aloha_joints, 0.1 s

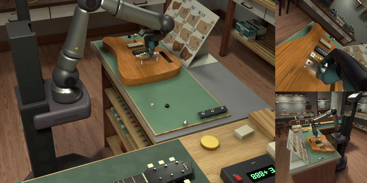R joints -5 22 -16 91 43 80 -112, 493 63 962, -1 1 -100, 0 100 1, 5, tips 15 33 124, 16 61 126, 7 45 63, -10 42 56, -22 42 51. Torso joints 557. Base. Camera -184 -1321 1831, 33 74 -58, 92 -39 2
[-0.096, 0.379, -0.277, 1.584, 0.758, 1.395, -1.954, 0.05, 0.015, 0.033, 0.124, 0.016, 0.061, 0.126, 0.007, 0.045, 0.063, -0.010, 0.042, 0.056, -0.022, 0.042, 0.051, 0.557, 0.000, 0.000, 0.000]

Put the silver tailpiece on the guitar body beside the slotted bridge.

[-0.091, 0.383, -0.278, 1.586, 0.756, 1.392, -1.962, 0.00, 0.016, 0.044, 0.121, 0.018, 0.049, 0.122, 0.007, 0.045, 0.063, -0.010, 0.042, 0.056, -0.021, 0.041, 0.051, 0.557, 0.000, 0.000, 0.000]
